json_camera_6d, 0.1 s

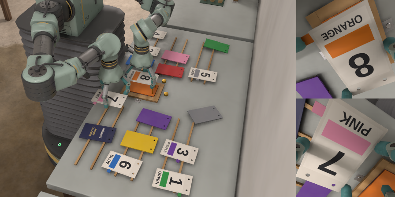R -142 -16 1283, -1 72 69, 29 -66 69, 95, tips 0 -62 146, 45 27 147, -45 27 147. L -28 -81 1371, -2 72 69, 24 -67 71, 111, tips 0 65 148, 58 -34 146, -51 -27 146. Base. Camera 968, 2 -72 -69
{"right": {"position": [-0.142, -0.016, 1.283], "rotation": [-0.956, -0.211, 0.206, 0.294, -0.658, 0.693], "gripper": 0.095, "thumb": [0.000, -0.062, 0.146], "index": [0.045, 0.027, 0.147], "middle": [-0.045, 0.027, 0.147]}, "left": {"position": [-0.028, -0.081, 1.371], "rotation": [-0.971, -0.180, 0.158, 0.238, -0.668, 0.705], "gripper": 0.111, "thumb": [0.000, 0.065, 0.148], "index": [0.058, -0.034, 0.146], "middle": [-0.051, -0.027, 0.146]}, "base": [0.000, 0.000, 0.000]}

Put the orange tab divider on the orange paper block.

{"right": {"position": [-0.142, -0.016, 1.283], "rotation": [-0.956, -0.211, 0.206, 0.294, -0.657, 0.694], "gripper": 0.092, "thumb": [0.000, -0.059, 0.147], "index": [0.045, 0.026, 0.147], "middle": [-0.045, 0.026, 0.147]}, "left": {"position": [-0.028, -0.079, 1.374], "rotation": [-0.967, -0.184, 0.174, 0.253, -0.666, 0.701], "gripper": 0.109, "thumb": [0.000, 0.063, 0.148], "index": [0.058, -0.034, 0.146], "middle": [-0.051, -0.025, 0.147]}, "base": [0.000, 0.000, 0.000]}
